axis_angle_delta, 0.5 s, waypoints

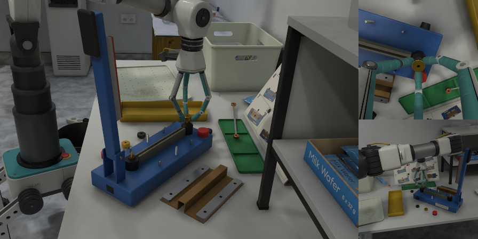R 333 -631 803, 0 0 -100, 99 17 0, 19, tips 0 -15 199, 14 7 199, -13 8 199. Base. Camera -184 -1440 1282, 46 76 -45, 87 -50 4

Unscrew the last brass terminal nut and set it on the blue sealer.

position: 0.1 1.1 2.0; rotation: 0.01 0.01 1.00 6.3; gripper: 0.4; thumb: 0.0 1.0 -0.3; index: -1.3 -0.9 -0.5; middle: 1.1 -0.8 -0.4
base: 0.0 0.0 0.0
